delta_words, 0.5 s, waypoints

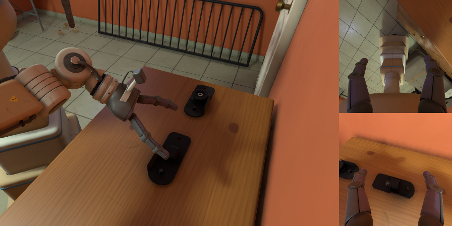R 2 389 346, 81 57 -14, -15 -2 -99, 126, tips 0 -74 146, 0 74 147. L -301 269 701, 0 100 0, 36 0 -93, 126, tips 0 75 146, 0 -74 147. Camera 509, 1 70 71, 100 -1 0

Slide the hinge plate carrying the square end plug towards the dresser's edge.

R left 4 down 6 near 1 tipaway 1 cw 2 tipleft 1t500500500i500500500 L right 0 tipaway 0
